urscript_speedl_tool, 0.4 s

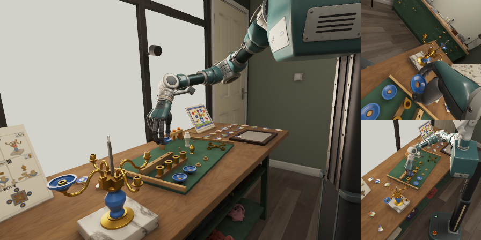R -69 203 707, 0 100 -1, -32 -1 -95, 50, tips 15 14 124, 24 79 125, 6 79 125, -10 42 56, -22 42 51. Base. Camera 399, -1 19 98, 100 4 0

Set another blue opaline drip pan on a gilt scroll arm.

speedl(in_tool([-0.004, 0.193, -0.058, -0.03, -0.01, 0.70]), a=5)
rq_move(162)
set_thumb([0.000, 0.000, 0.000])
set_index([0.000, 0.000, 0.000])
set_middle([0.000, 0.000, 0.000])
set_ring([0.000, 0.000, 0.000])
set_little([0.000, 0.000, 0.000])
set_base([0.000, 0.000, 0.000])
